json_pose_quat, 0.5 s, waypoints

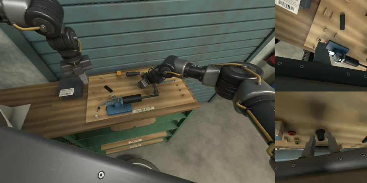R 613 117 32, 32 47 -82, -83 55 -1, 32. L 428 358 192, 0 0 -100, 63 -78 0, 0. Base. Head 14 52. Camera 123 18 592, 60 15 -79, 24 -97 0
{"right": {"position": [0.613, 0.117, 0.032], "rotation": [0.263, -0.451, 0.841, 0.138], "gripper": 0.032}, "left": {"position": [0.428, 0.358, 0.192], "rotation": [0.000, 0.943, 0.332, 0.001], "gripper": 0.000}, "base": [0.000, 0.000, 0.000], "head": [0.247, 0.908]}

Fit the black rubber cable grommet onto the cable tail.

{"right": {"position": [0.613, 0.118, 0.032], "rotation": [0.264, -0.451, 0.842, 0.138], "gripper": 0.000}, "head": [0.244, 0.908]}
